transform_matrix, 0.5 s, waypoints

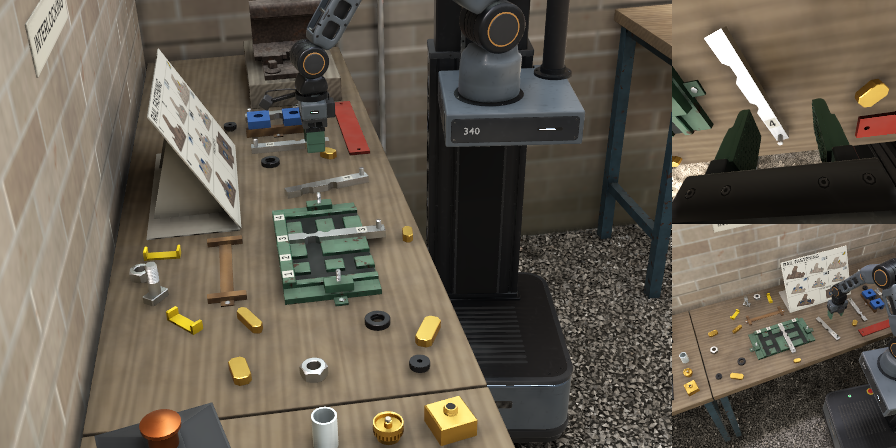R 209 -396 97, 0 0 -100, -99 -17 0, 54. Base. Camera 1962 -240 874, -87 -6 -49, -4 100 -4
matrix: 0.169 -0.986 0.003 0.209 -0.986 -0.169 0.002 -0.396 -0.001 -0.003 -1.000 0.097; gripper: 0.054
base: 0.000 0.000 0.000

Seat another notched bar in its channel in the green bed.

matrix: 0.169 -0.986 -0.003 0.026 -0.986 -0.169 0.001 -0.433 -0.001 0.002 -1.000 0.070
